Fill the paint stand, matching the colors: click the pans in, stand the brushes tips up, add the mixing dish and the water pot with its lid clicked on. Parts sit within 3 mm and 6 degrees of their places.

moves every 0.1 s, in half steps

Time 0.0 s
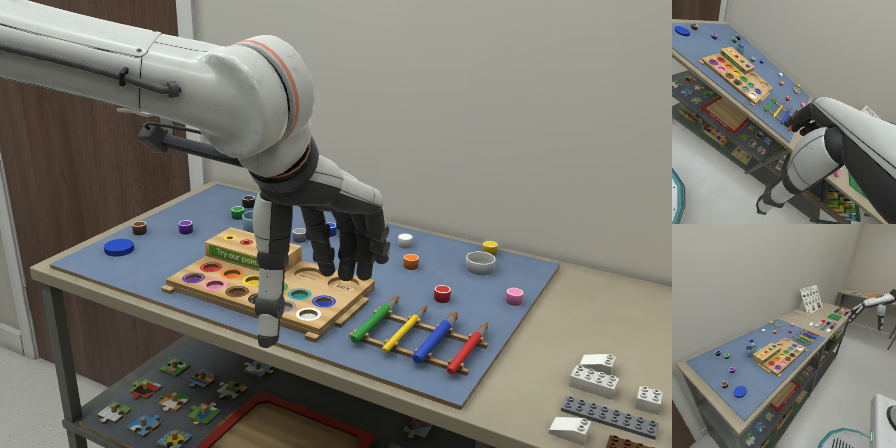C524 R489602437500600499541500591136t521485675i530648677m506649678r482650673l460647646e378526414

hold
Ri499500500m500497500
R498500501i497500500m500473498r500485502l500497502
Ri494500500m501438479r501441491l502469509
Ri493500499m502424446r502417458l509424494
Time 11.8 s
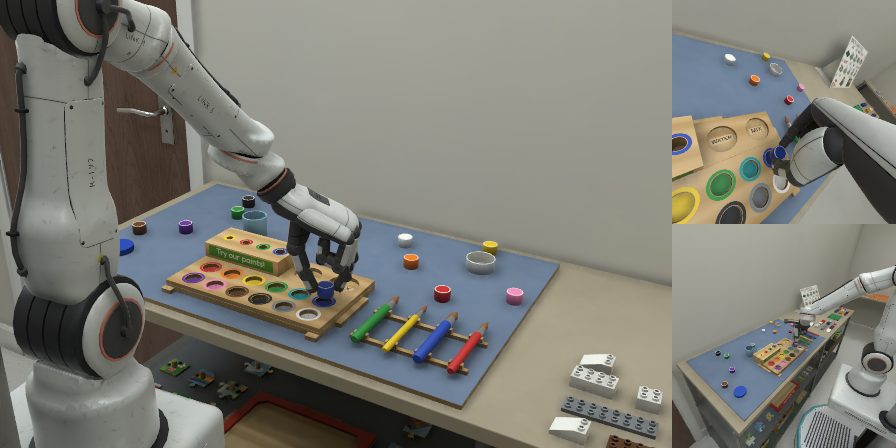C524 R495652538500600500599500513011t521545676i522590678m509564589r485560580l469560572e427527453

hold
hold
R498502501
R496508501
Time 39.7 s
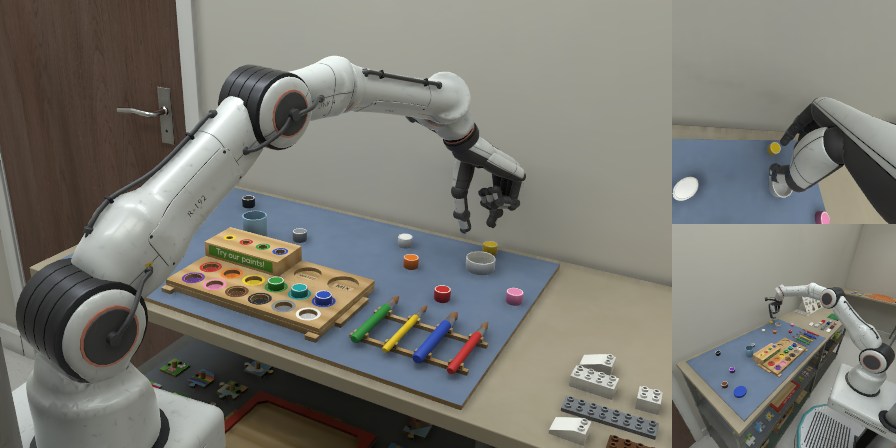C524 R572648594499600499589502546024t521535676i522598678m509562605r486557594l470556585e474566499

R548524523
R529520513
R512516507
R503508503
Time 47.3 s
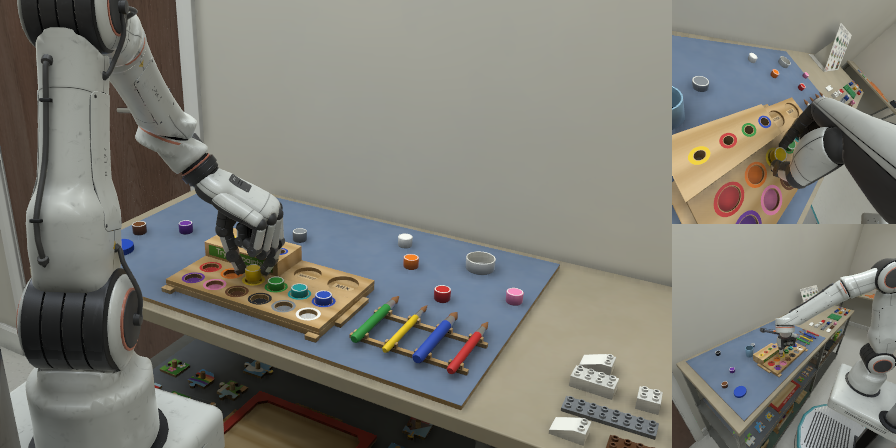C524 R462655558500600500600500492012t521542676i522587678m510564589r485561579l469559573e425530472

R501504498
R501502498
R502502499t501510498i501490498
R500502500t500503499i500497499
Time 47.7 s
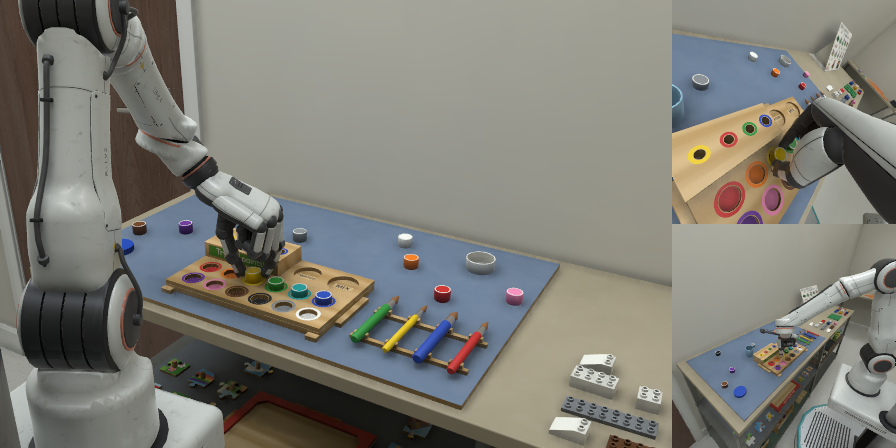C524 R462656558500600500600500492013t521542676i522587678m510564589r485561579l469559573e425530472

R501502498t500499500i500501500
Rt500499500
R501500498t500498500i500502500
Rt500498500i500502500
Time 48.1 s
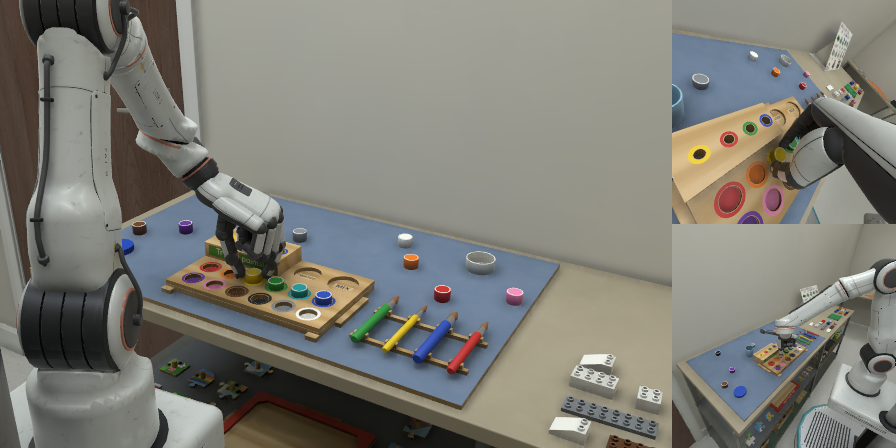C524 R462656558500600500600500492016t521540676i522589678m510564589r485561579l469559573e425531472

Rt500497500i500502500
Rt500499500i499503500m500498504r500498503l501498503
R499496498i499503500m500499505r500499505l501497504
R499490498m499498510r501496506l501496505
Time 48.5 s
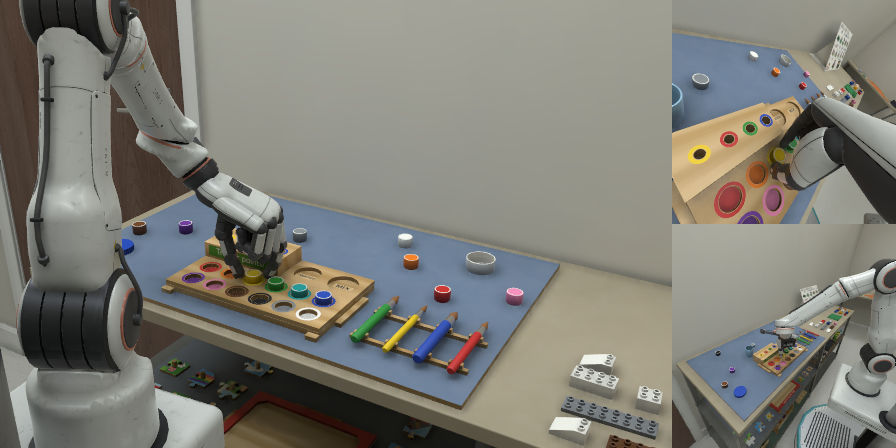C524 R462656558500600500600500492019t521538676i521593678m510563593r486559582l469557575e425531472

R501482498t500499500i500503500m499500507r500498508l501499507
R503482497501500504500m499501506r500500506l501500505
R503484497500500508500t500502501i500496500m500500507r500500507l501500506
R505488496501500510500t500504501i500494500
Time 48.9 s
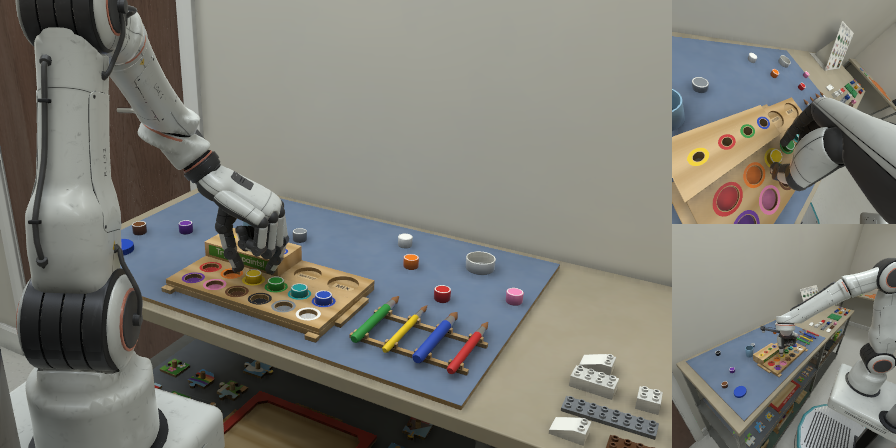C524 R462653557497600500600503492020t521538677i521596678m509562602r486558591l470556583e425530470

R506490498501500512500t500505500i500494500
R504492499501500510500t500506500i500494500
Rt500506500i500494500
Rt500505500i501493500
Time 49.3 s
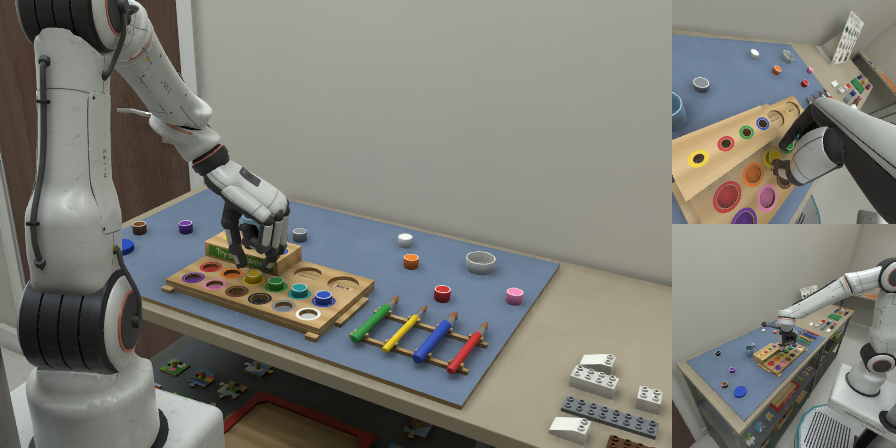C524 R463651557491600501599509493009t521545677i522588679m509562605r486557594l470555585e426529468

R501502498t500506500i501493500
Rt500506500i501494500
R501502498t500506500i500496500
R499504498t500503499i500496499
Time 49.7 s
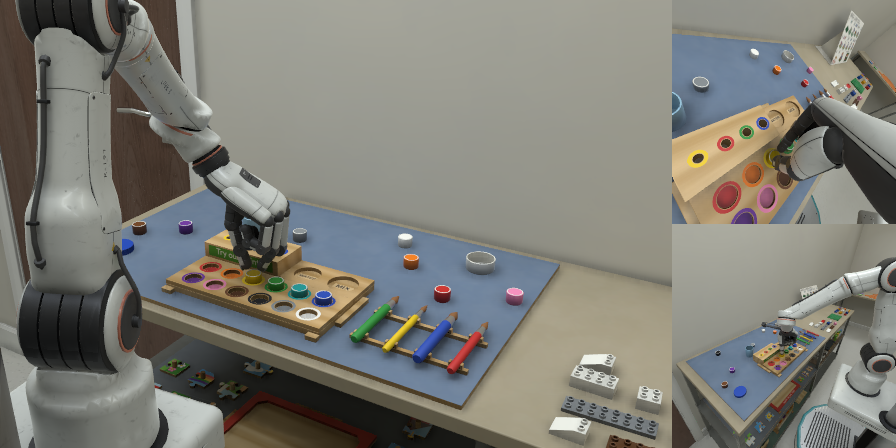C524 R463652557491600501599509493000t521552677i523580679m509562605r486557594l470555585e426529468

R499508498t500502500i500499500
R500510500t500501500
R501514498
R501518498
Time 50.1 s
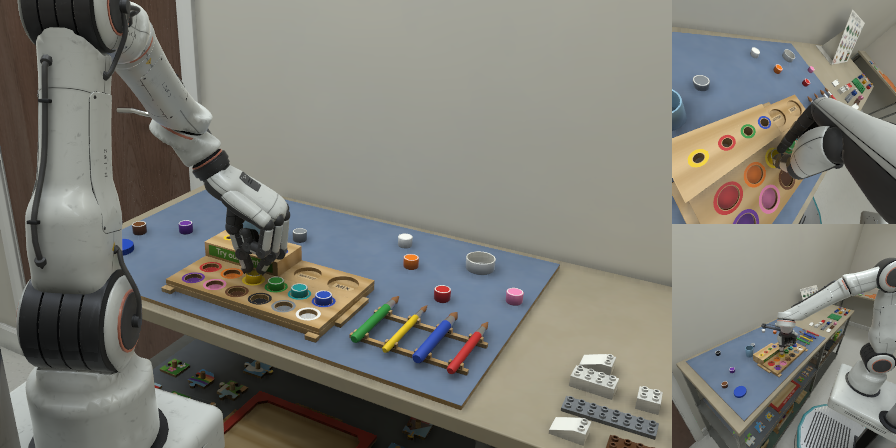C524 R463654558491600501599509493000t521554677i523579678m509562605r486557594l470555585e426530469

R499524496
R497528497i500502500
R497530497
R497532497t500502499i499504501
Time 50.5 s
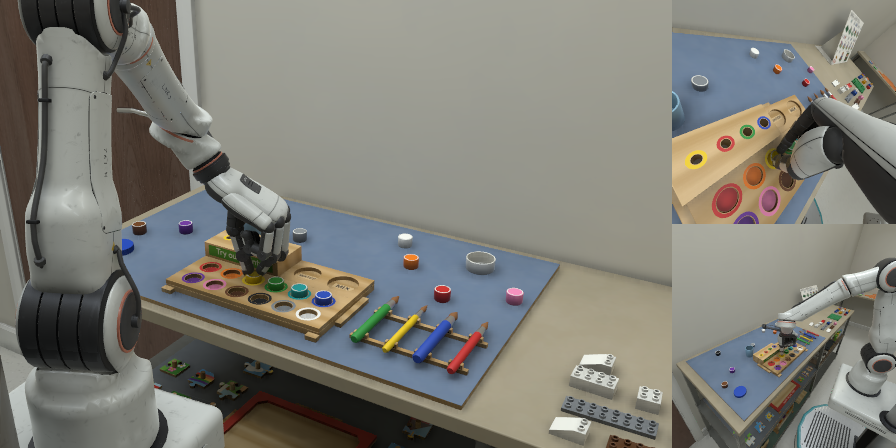C524 R463654557492600502599508492000t521552677i523576677m509562605r486557594l470555585e426530470

Rt500503499
Ri499505502
R495530497t500504499
R496526499t501501499i499510502
R498508499t501494499i498517502
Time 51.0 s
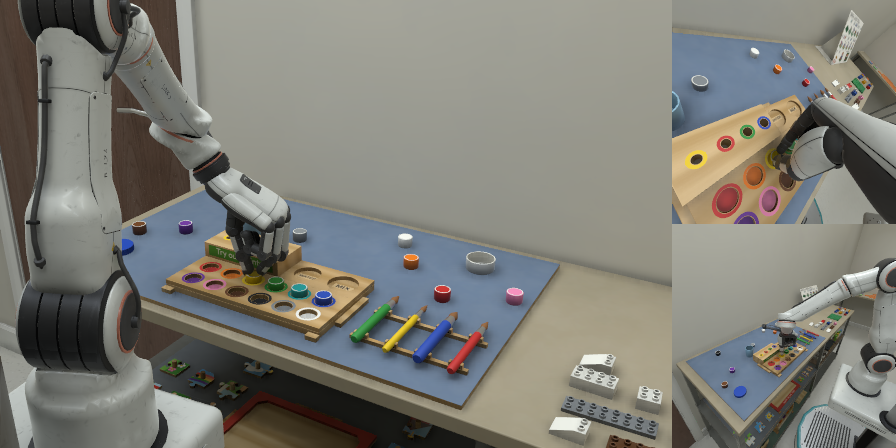C524 R463654558492600502599508492000t521552676i523577677m509562605r486557594l470555585e426530470

R504486501t501487499i497525501
R524470505t500481499i497531500
R543462512500500500500t499488500i499511499
R564468519i500499500
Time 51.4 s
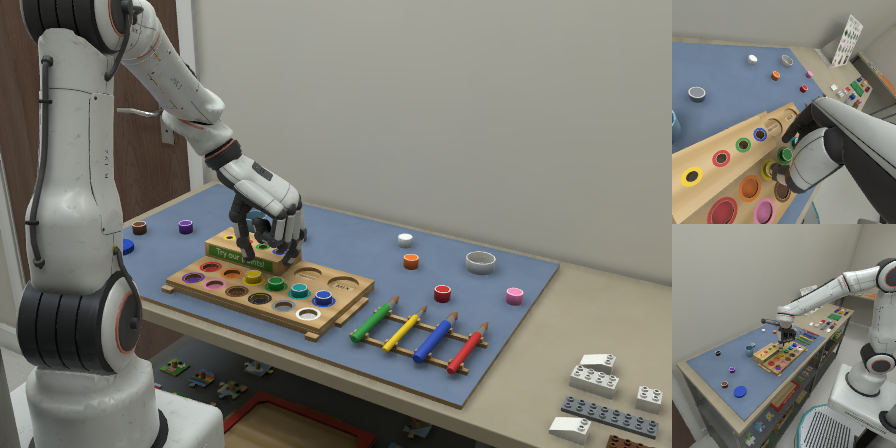C524 R470649560491600501599509493027t521535676i521605678m509562605r486557594l470555585e427530469

R583474526499500498500i501493501
R591482528501500496500
R592488530500500494500i500497500
R594492529
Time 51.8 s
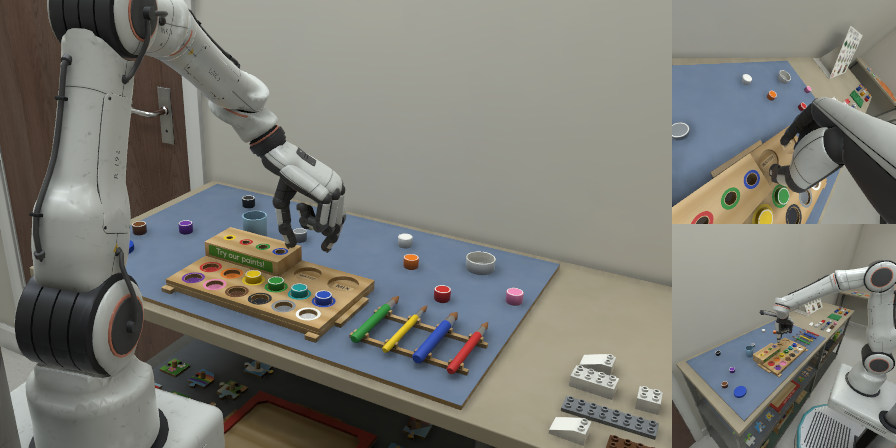C524 R490645566493600500600507493025t521534676i522599678m509562605r486557594l470555585e432532475

R594496529500502494500
R594500529502502493500
R589504528502500493500
R594506529502500493500
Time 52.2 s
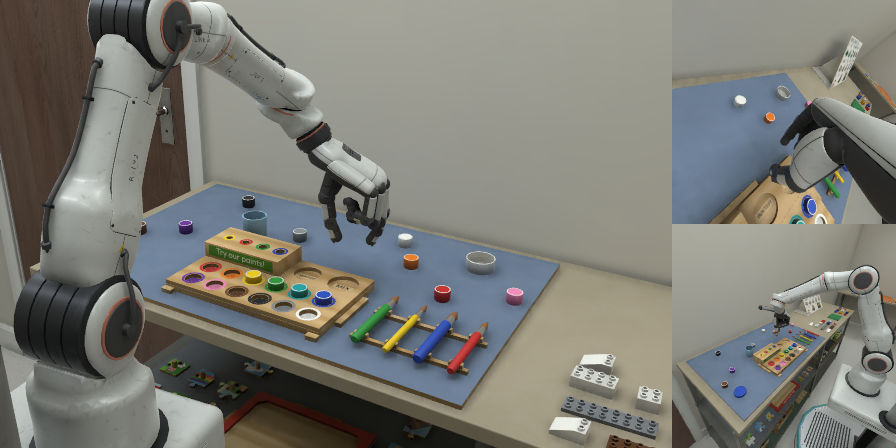C524 R511645573496600500600504492025t521534676i521599678m509562605r486557594l470555585e440537484

R591510528502500493500
R589514528
R587518527500500494500
R573520522
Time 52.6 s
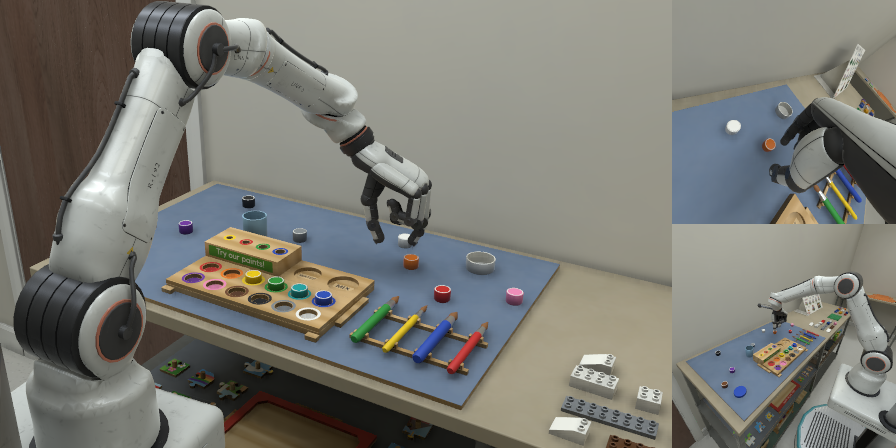C524 R530649579499600499600501492025t521534676i521599678m509562605r486557594l470555585e450545493

R551522517
R529518508
R514516504
R504508501
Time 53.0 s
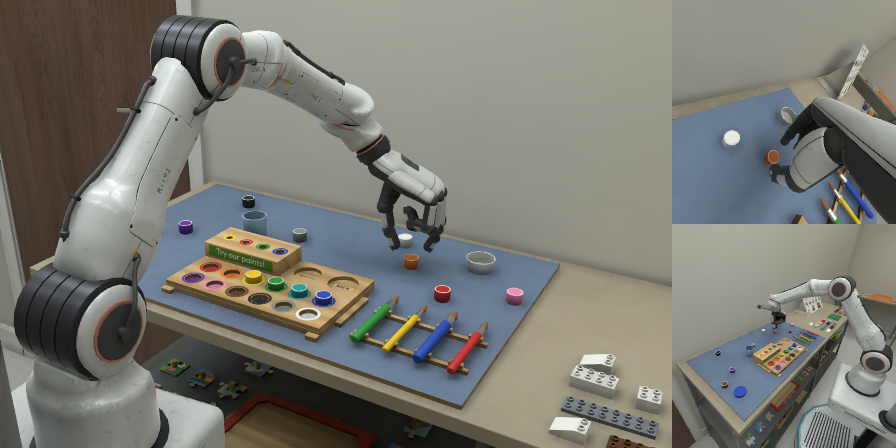C524 R536653581499600499600501492025t521534676i521599678m509562605r486557594l470555585e454549497

R502504499
hold
hold
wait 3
R498498499
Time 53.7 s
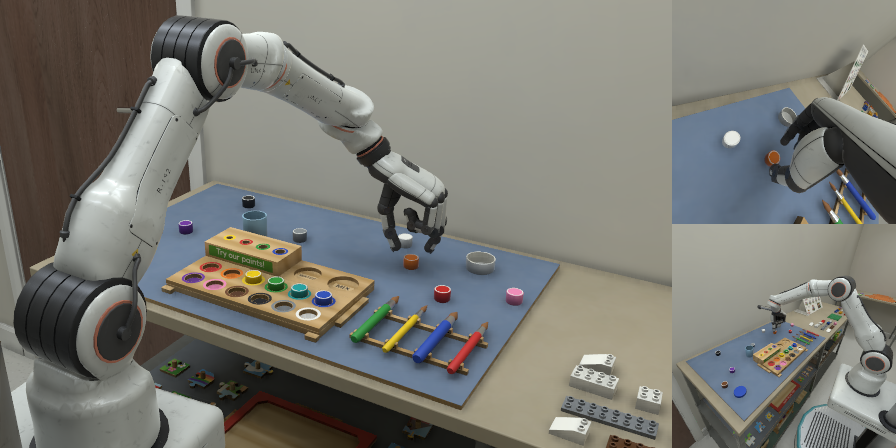C524 R537654581500600500600500492025t521534676i521599678m509562605r486557594l470555585e454550497

hold
R498498499
hold
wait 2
R499504498
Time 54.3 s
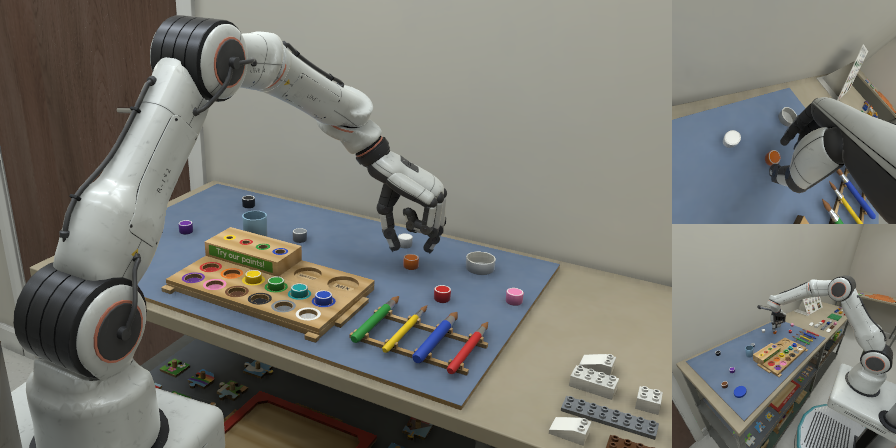C524 R536654581500600500600500492025t521534676i521599678m509562605r486557594l470555585e454550497

R501512498
R501518498
R499522496
R499520496502500499500
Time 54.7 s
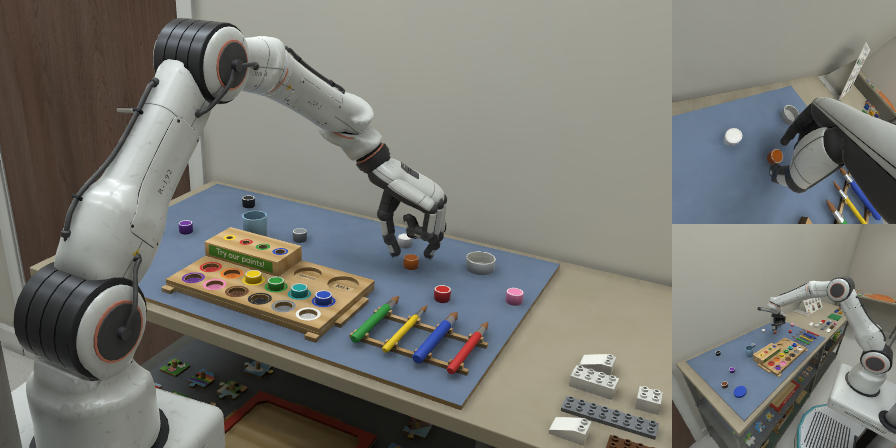C524 R536657581500600500600500492025t521534676i521599678m509562605r486557594l470555585e455551498

R499516498i500496500
R499510498t501503501i500494500
Ri500494500
R499500498t500504500i500494499
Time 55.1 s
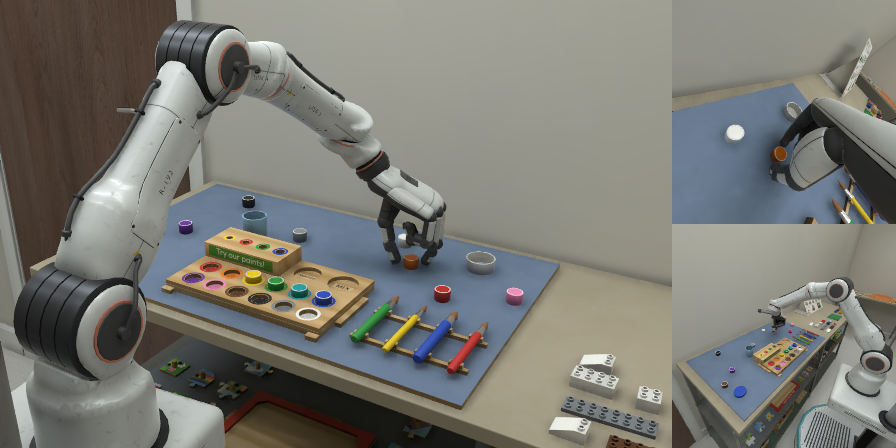C524 R536660581500600500600500492020t521536677i522594678m509562605r486557594l470555585e455551498

Rt500505500i500494500
Rt500505500i500495500
Rt500504500i500495500
Rt500502499i500497499
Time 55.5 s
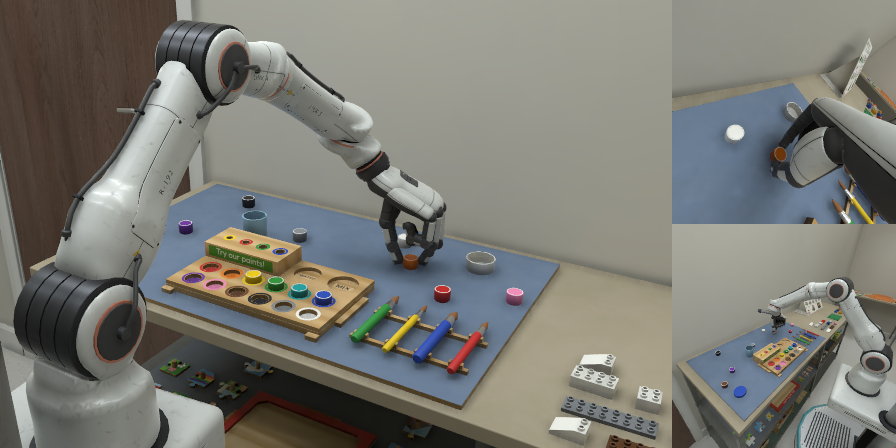C524 R536660581500600500600500492013t521540677i522589679m509562605r486557594l470555585e455551498

Rt500507498i501492498m500500498r500500498l500501498
R499496498t501512497i502488496m500499495r500500496l501500496
R498492499t501514497i502487496r500500496l501501496
R493484498t501515496i502487496m500500495r500500496l501501496
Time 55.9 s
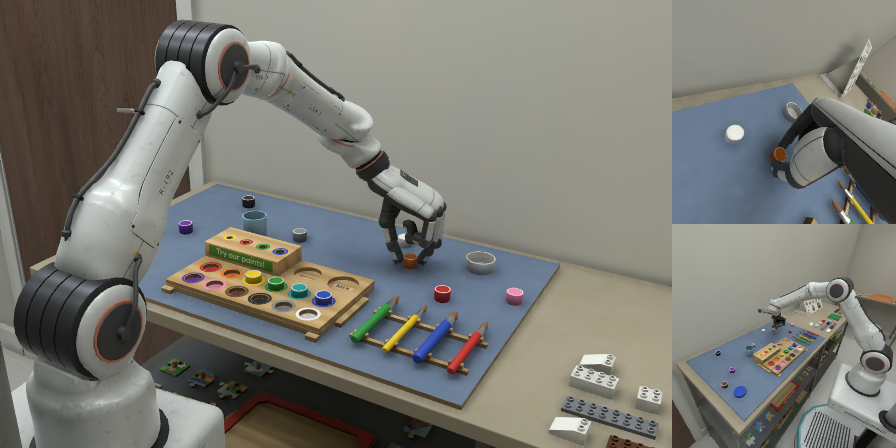C524 R536660581500600500600500492012t521541676i522586678m509561601r486557590l470556581e455551498

R477476494m500500495r500500496l501501496
R460468491r500500496
R433460486t502514497m500500496r500501496l500501497
R413454481m500500496r499501496l500501497
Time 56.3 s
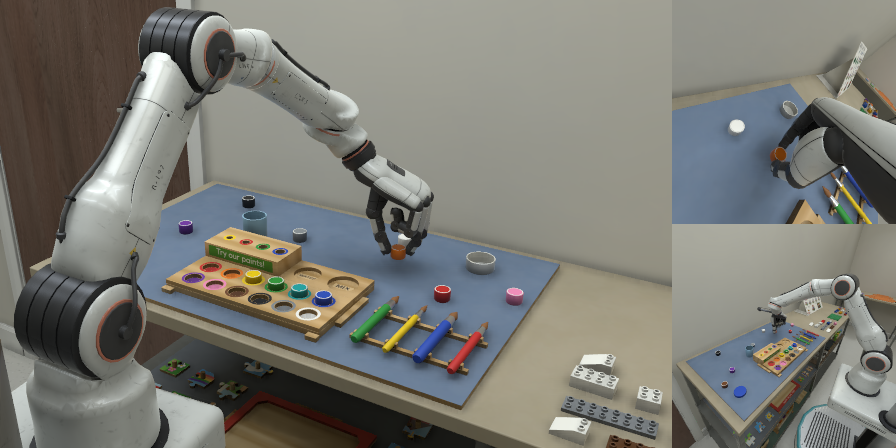C524 R528654579500600501600500492011t521541676i522587678m509561596r486557585l470557577e450546494

R402458478
R398464478m500500496r499501497l500501497
R398470478
R398472478m500501497r500502498l500501498
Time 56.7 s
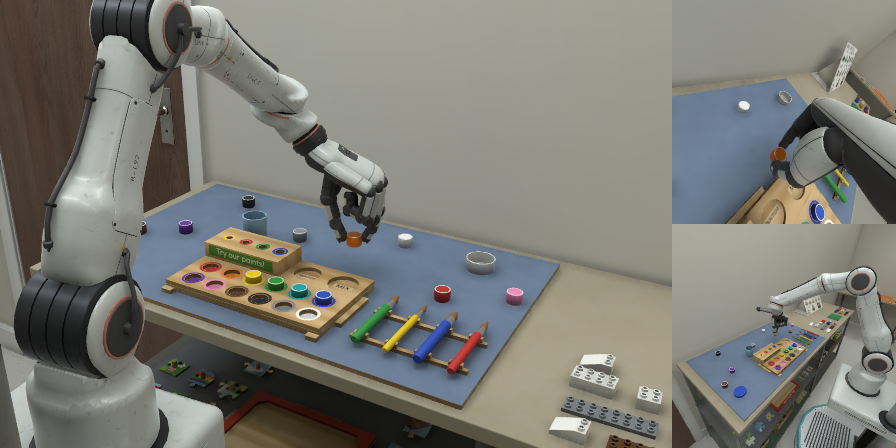C524 R506645575501600501600499492012t521541677i522587678m510562591r486558581l469558573e439537485

R398476478
R398480478497500503500m500502498r500502498
R396486478
R391490477
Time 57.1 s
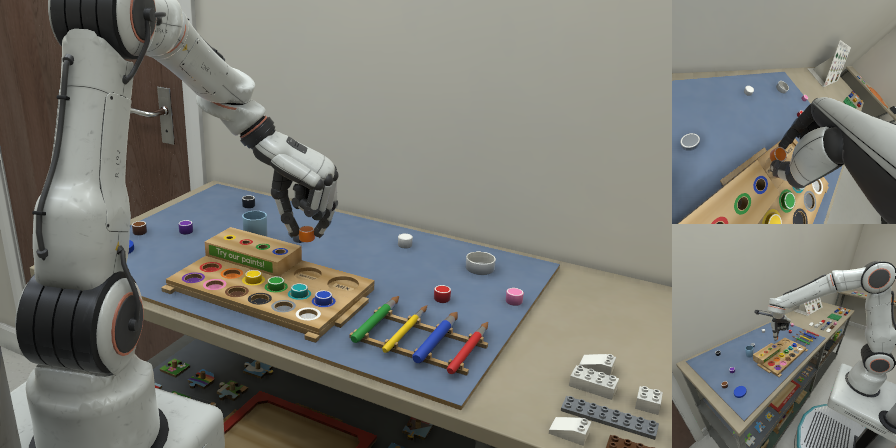C524 R483641571501600501600499492013t521541677i522587678m510564589r486560580l469559572e430532477

R393498475
R395506476
R405520480
R415532481
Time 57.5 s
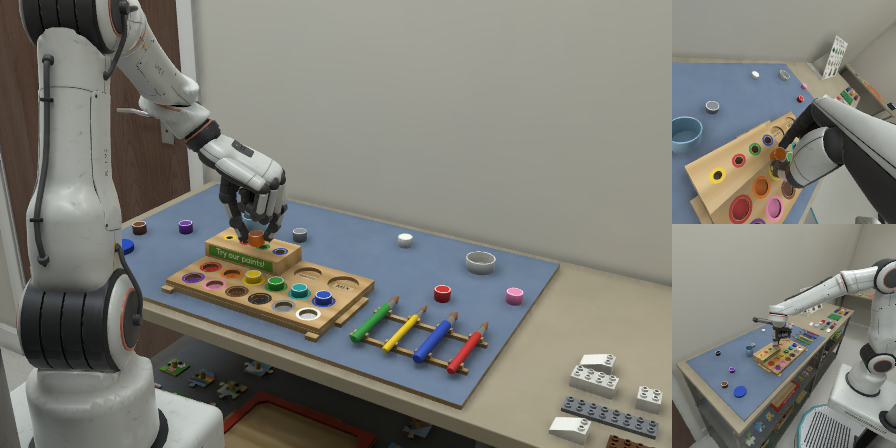C524 R461643566501600501600499492013t521541677i522587678m510564589r486560579l469559572e424530472

R439542484
R464542492
R484536496
R495524497
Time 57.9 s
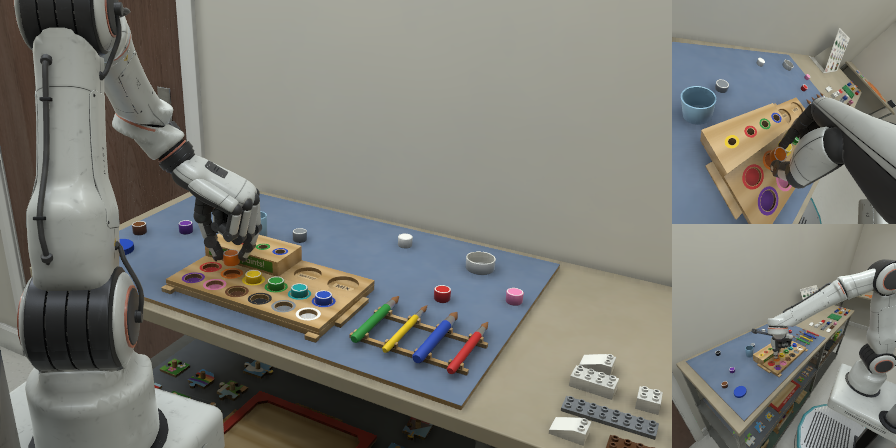C524 R451651564501600500600499492013t521541677i522587678m510564589r486560579l469559572e422532475

R499512496
R499506498
R501500498
R501498498
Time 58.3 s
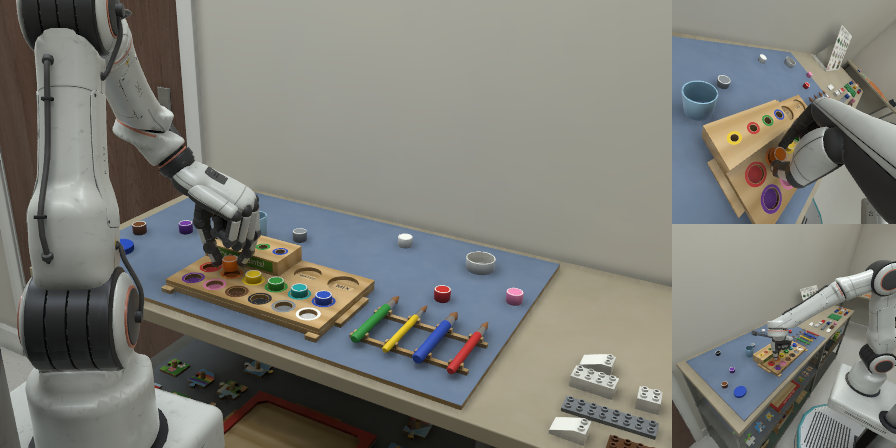C524 R451653564500600500600500492013t521541677i522587678m510564589r486560579l469559572e422532476

hold
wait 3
R503498497
hold
hold
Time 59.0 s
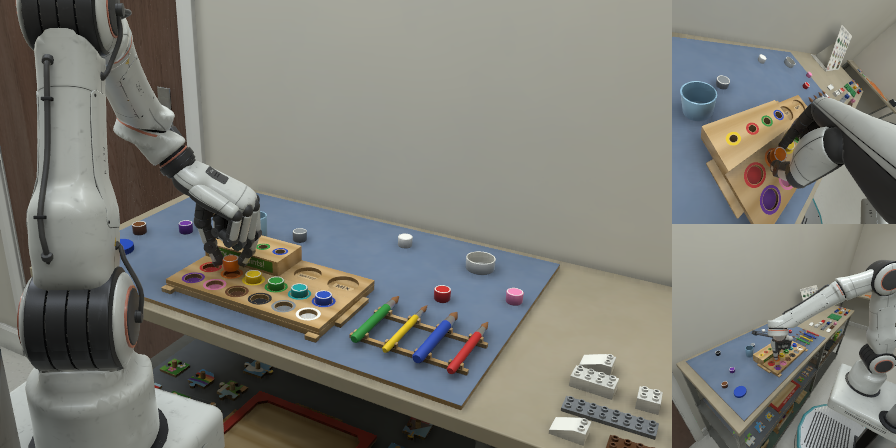C524 R451653564500600500600500492013t521541677i522587678m510564589r486560579l469559572e422532476

hold
R501502498
R501506498
R501508498
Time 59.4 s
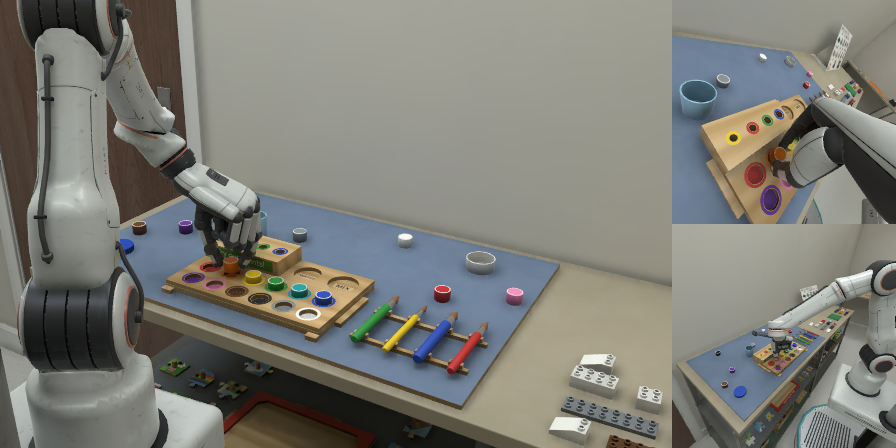C524 R452654564500600500600500492013t521541677i522587678m510564589r486560579l469559572e422532476

R501508498
R501506498
R501504498t501511497i501490497
R501502498t500504499i500497499
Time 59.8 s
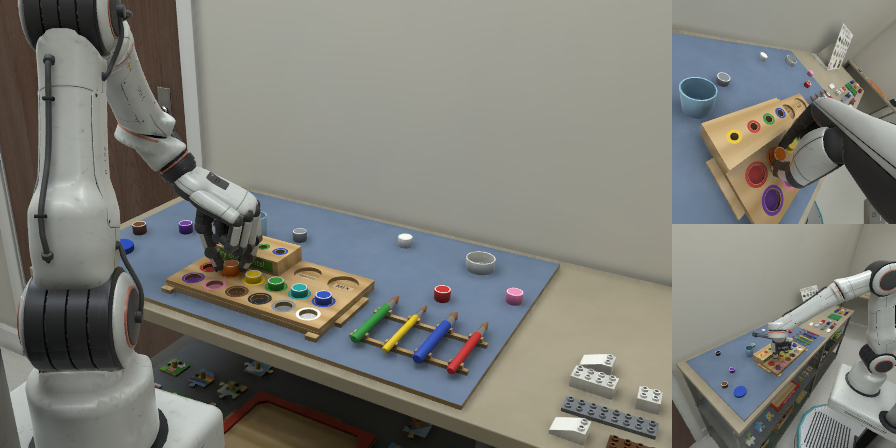C524 R452656564500600500600500492013t521541676i522587678m510564589r486560579l469559572e422532477

R501502498t500499500i500501500
Rt500499500i500501500
Rt500498500i500501500
Rt500498500i500502500
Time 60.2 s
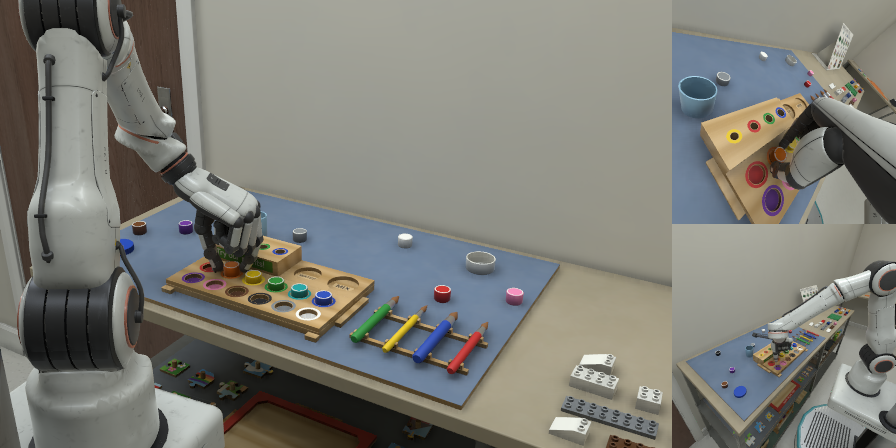C524 R452656564500600500600500492016t521539677i522589678m510564589r486560579l469559572e422532477

Rt500496500i500503500
Rt501497500i500504500m500499502r500499501l500499501
Rt501500500m500500503r500496504l500499502
R500490500t500502500i499502500m499498510r500498509l501497507
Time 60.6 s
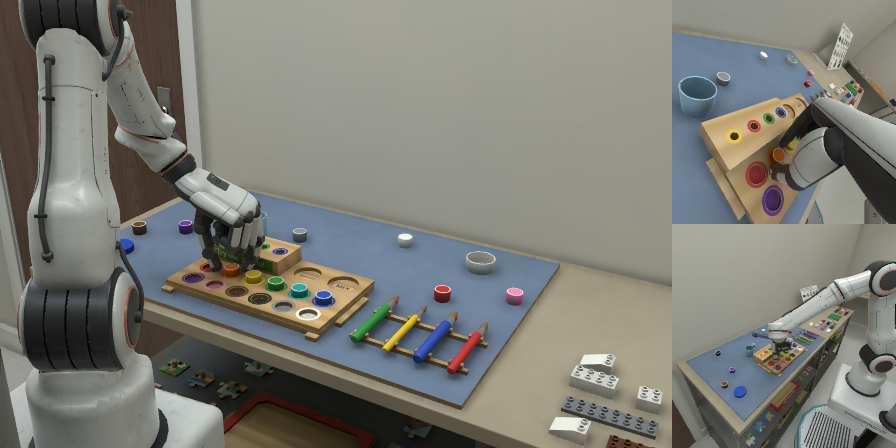C524 R452656564500600500600500492020t522537677i522593678m510563591r486557582l469558574e422532477

R500482500t500501500i500503500m499499506r500499507
R501480498501500502500i500502500m499499510r500500504l502497505
R503482497502500506500t500503500i500496500m500500509r500500507l501499506
R505488496501500512500t500505500r500500506
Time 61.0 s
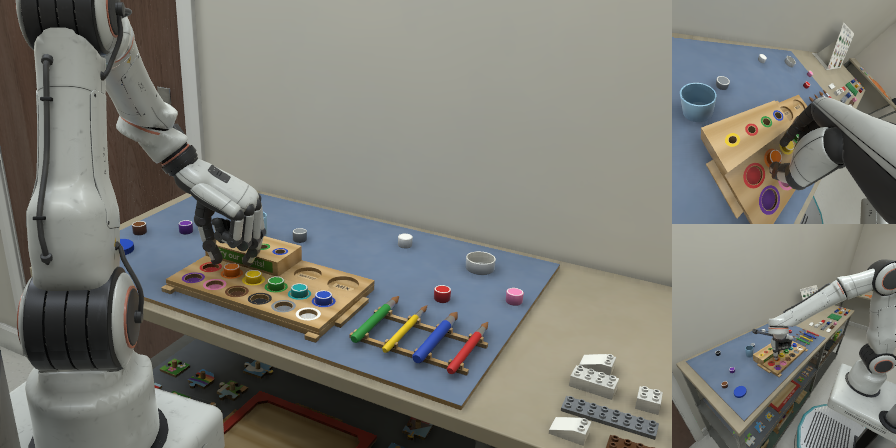C524 R452652564497600501600503492017t522539677i522594678m509561604r486557592l470555583e422531475

R505492496500500515500i500494500
R506492498t499504500i500494500
Rt499504500i500494500
R501498498t500504500i501494500
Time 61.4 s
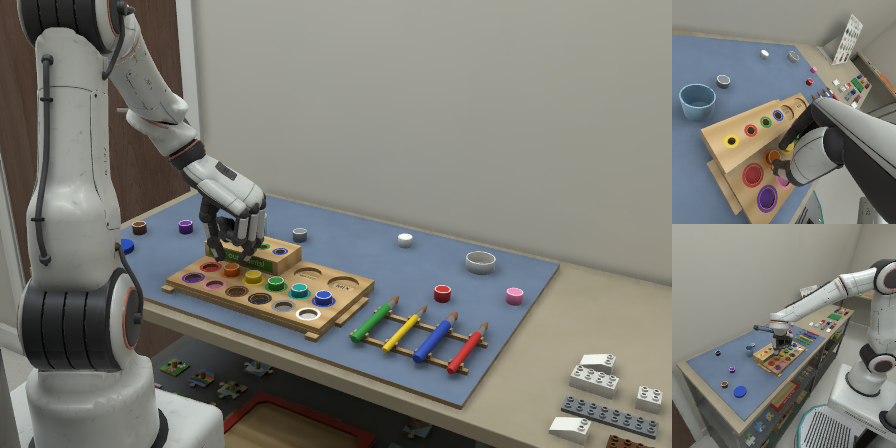C524 R452651564492600501599508492008t521545677i522586678m509562605r486557594l470555584e424531473

R501502498t500504500i501494500
Rt500504500i500494500
R499502498t500504500i500495500
R499504498t500505500
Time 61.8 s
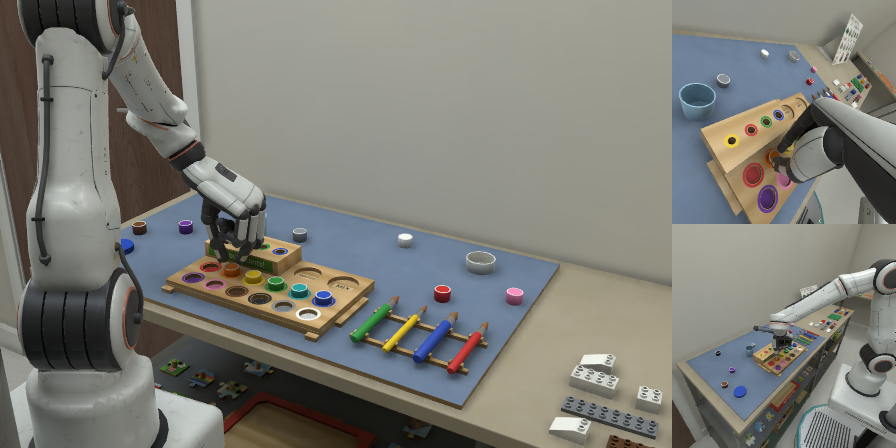C524 R452652564492600501599508492000t521550677i523580679m509562605r486557594l470555584e424531473

R501508498t500505500
R501510498t500502499i500497499
R501514498t500502500i500500499
R501516498i500501500
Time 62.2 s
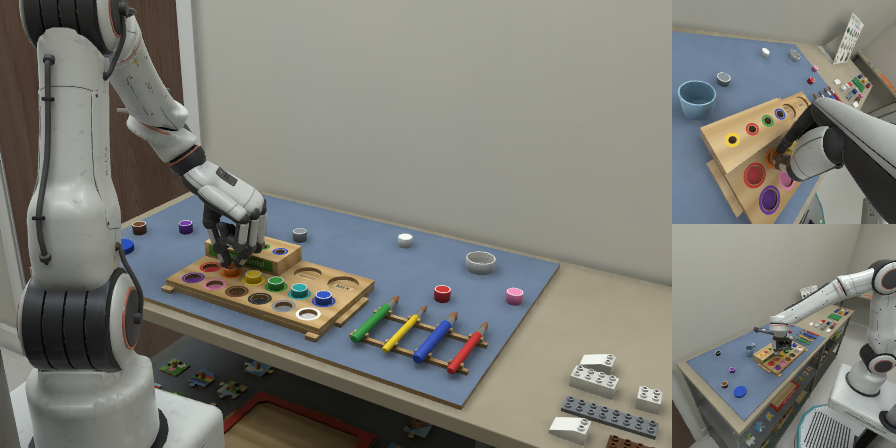C524 R452654564492600501599508492000t521553676i523577678m509562605r486557594l470555584e424531475

R499522496t499500500i500499500
R499528496t501505498i501495499m500500498r500500498l500501499
R499532496m500500496r500500496l500501497
Rm500500495r500500496l501500496
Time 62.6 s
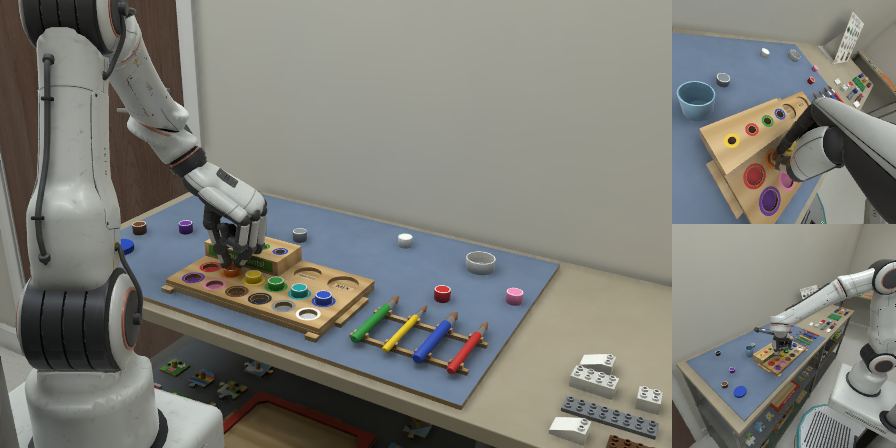C524 R453654564492600502599508492000t521552676i523576677m509562602r486557591l470556582e424531475

Rm500500495r500500496l501501496
Rm500500496r500501497l500501497
Rr499501497
R497528497
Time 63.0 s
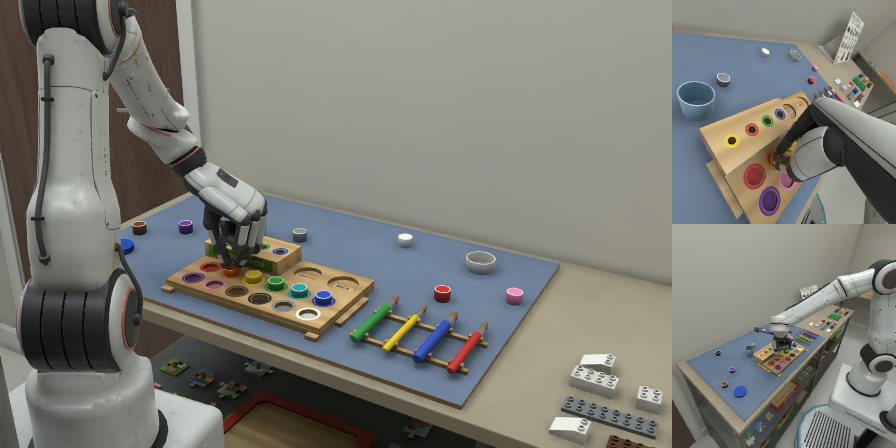C524 R453654564492600502599508492000t521552676i523576677m509562598r486558587l470557579e424531475

R499506496t501500499i500502500m500500501r500500501l501500501
R505484496t501491500i499514501m500500503r500500503l501499503
R519466494t500483501i498521501m500502505r500499507l501498504
R540454493t500484501i498519500m500500503r500498504l500498504
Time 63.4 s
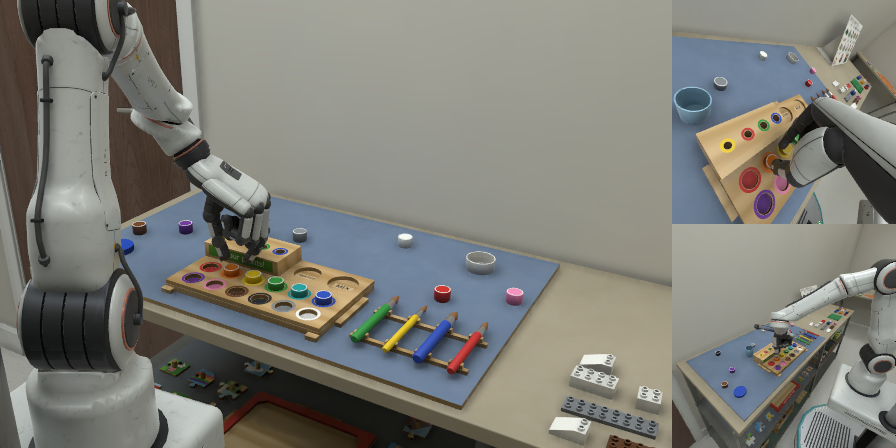C524 R455650563492600501599508492016t521540677i522592678m509563602r486557592l470555582e424531472

R569458488i499510500m500500503r500500503l500500503
R594464485t500497500
R605476482501500498500m500500502
R607484481501500496500m500499502
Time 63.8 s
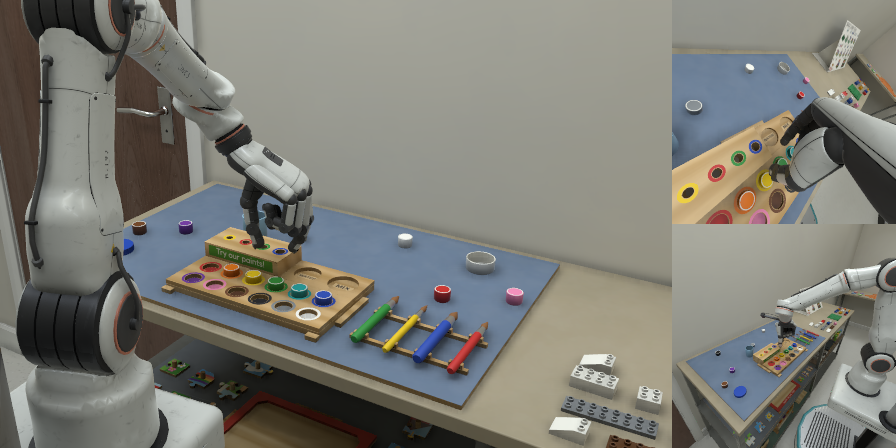C524 R476643560492600501599508492025t521534677i522598678m509562604r486557594l470555585e428529468

R609490481500500494500
R610494483500500494500
R610500483500500494500
R608502483500502494500
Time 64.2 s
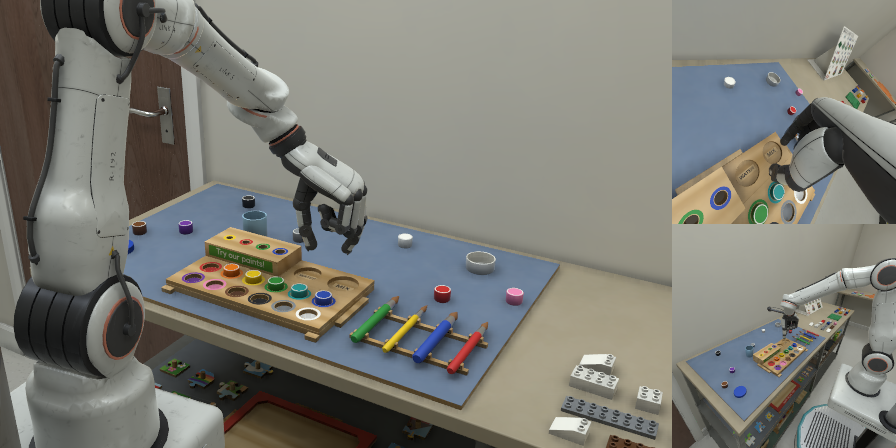C524 R499642557494600500600506492024t521534677i522598678m509561606r486557594l470555585e433530469

R609506481500502494500
R609508481500500494500
R607512481500500492500
R606516484
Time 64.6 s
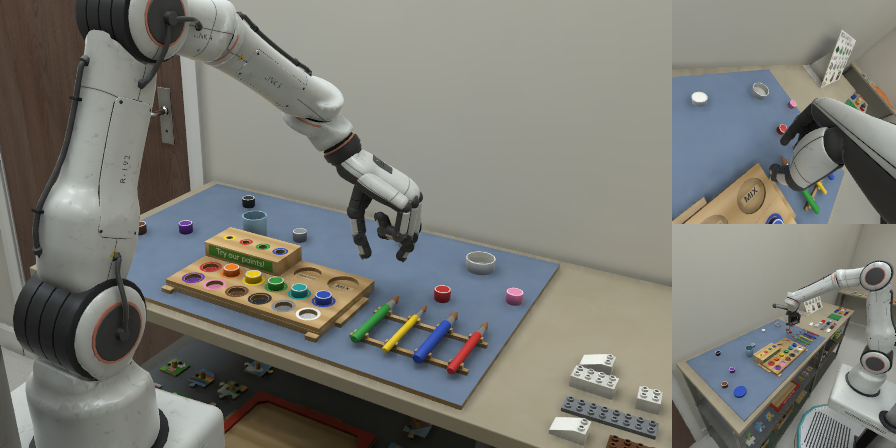C524 R521644553497600500600503492024t521534677i522598678m509561606r486557594l470555585e441532473

R603520483502500493500
R601522483
R585524486
R562524490501502496500
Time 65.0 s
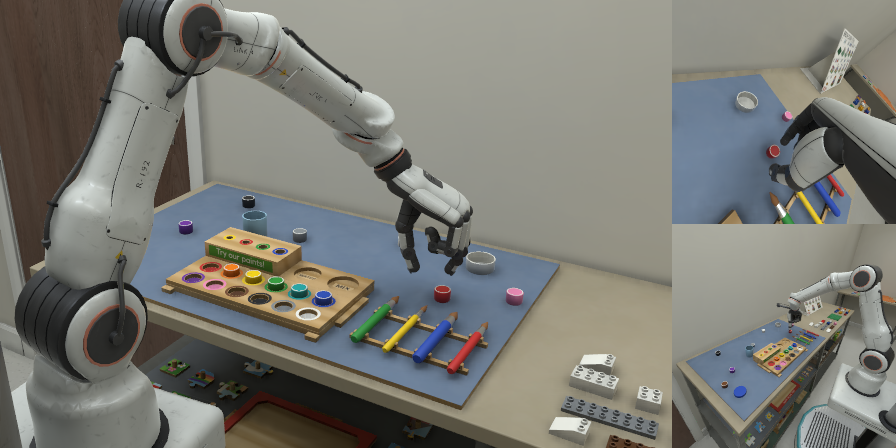C524 R544650550498600500600502492024t521534677i522598678m509561606r486557594l470555585e451537477

R538520493
R518516497
R506510498
hold
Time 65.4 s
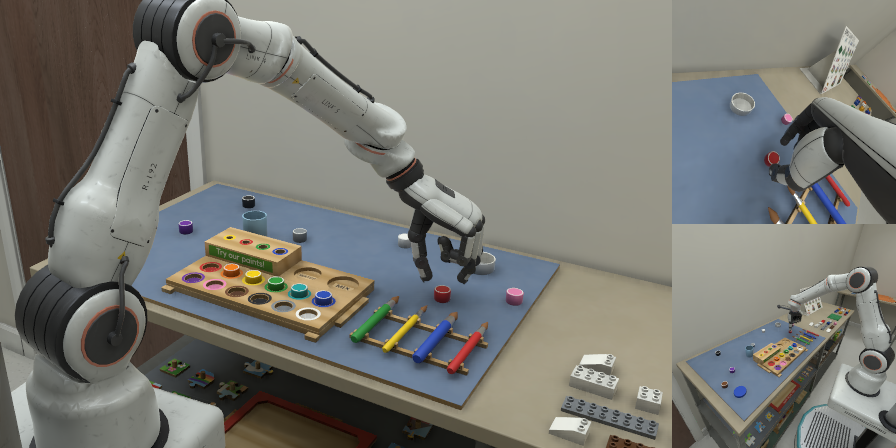C524 R548653549500600500600500492024t521534677i522598678m509561606r486557594l470555585e454539479

hold
hold
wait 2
R498500499
hold
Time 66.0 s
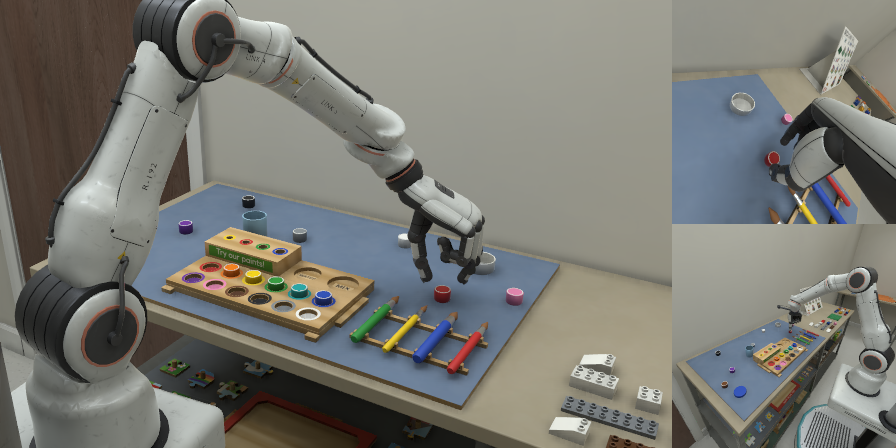C524 R548653549500600500600500492024t521534677i522598678m509561606r486557594l470555585e454539479

hold
hold
R498504499
R498512499
R498518499
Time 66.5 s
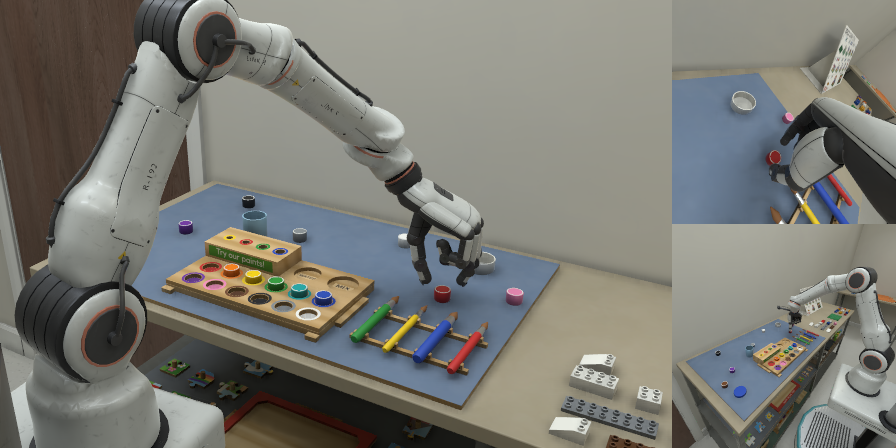C524 R547655549500600500600500492024t521534677i522598678m509561606r486557594l470555585e454539480

R497520497
R497520497
R499518498t500503500i500497500
R499512498t500506500i500495500
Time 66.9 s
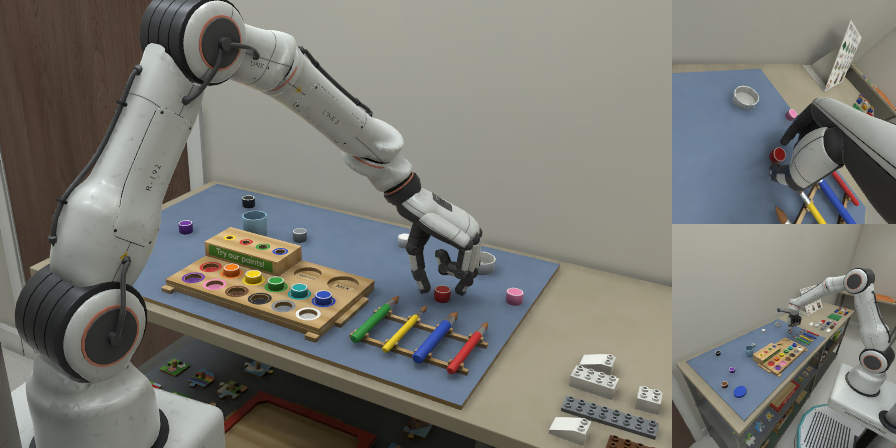C524 R547660549500600500600500492023t521535677i522598678m509561606r486557594l470555585e456541481

Ri500495500
Rt500505500i500495500
R499498498t500504500i500495500
Rt500504500i500494500
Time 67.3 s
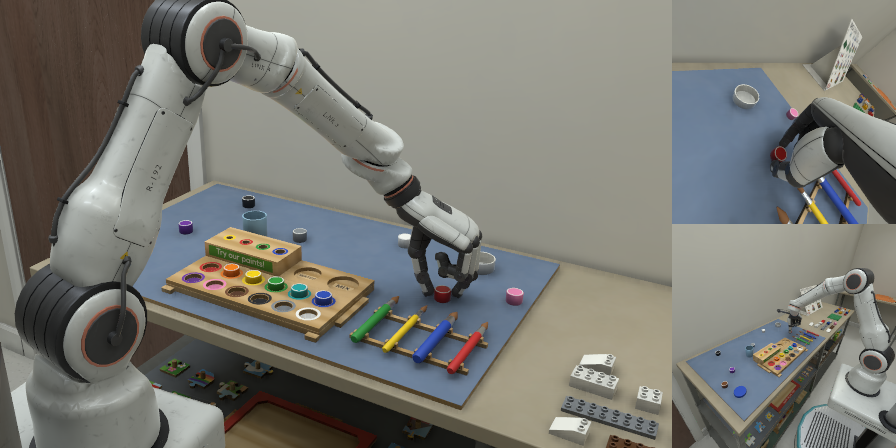C524 R547660549500600500600500492013t522542677i522592678m509561606r486557594l470555585e456541482

Rt500504500i500494500
Rt500504499i500495499m500500499r500500499l500500499
Rt500509497i501491497m500500496r500500496l501501497
R498498499t501514496i502487495m500499495l501501496
